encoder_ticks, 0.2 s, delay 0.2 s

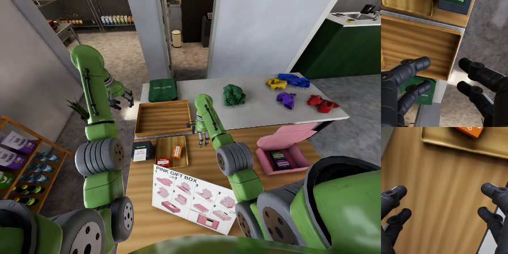R joints -8 2 81 10 52 -129 42, 513 -116 966, -19 6 -98, 96 23 -17, 97, tips 18 -57 147, 18 56 147, -18 56 147, -18 -57 147. L joints 8 17 83 27 62 -148 -27, 615 263 1201, 24 0 -97, -17 98 -4, 36, tips 18 26 146, 18 -26 146, -18 -26 147, -18 26 146. Torso joints 805. Base. Camera 108 -8 1643, 59 -7 -81, -12 -99 0
1960,2066,2967,2164,2638,578,2528,97,18,-57,147,18,56,147,-18,56,147,-18,-57,147,2137,2238,2991,2356,2753,367,1746,36,18,26,146,18,-26,146,-18,-26,147,-18,26,146,805,0,0,2048

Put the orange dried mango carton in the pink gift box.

1823,2043,2932,2192,2528,769,2736,97,18,-57,147,18,57,147,-18,56,147,-18,-58,147,2137,2239,2989,2356,2753,368,1746,36,18,26,146,18,-26,146,-18,-26,147,-18,26,146,805,0,0,2048
